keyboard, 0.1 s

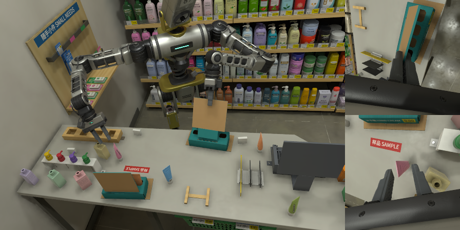R -457 860 796, 29 91 -30, -95 23 -22, 34. L 55 807 908, -17 88 -44, 27 47 84, 2. Base. Camera 1027, -10 68 72, 99 15 0

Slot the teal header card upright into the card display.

L> a2 r1 s7 i2 l1
